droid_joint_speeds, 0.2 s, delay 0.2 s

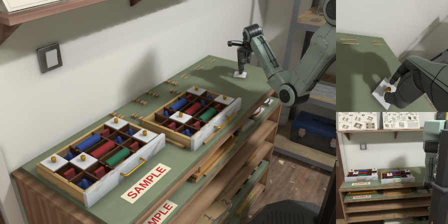R joints 50 15 112 -19 -94 26, 397 -454 60, 0 0 -100, 12 -99 0, 13, tips 19 34 149, 21 78 150, 8 52 89, -13 49 79. Torso joints 635. Base. Camera 392 1222 777, 20 -84 -51, -97 -23 -1

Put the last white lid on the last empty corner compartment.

[0.00, 0.00, -0.02, 0.00, 0.02, 0.01, 0.98, 0.001, 0.014, 0.000, 0.001, -0.014, 0.001, 0.000, 0.000, 0.000, 0.000, 0.000, 0.000, 0.000, 0.000, 0.000, 0.00]
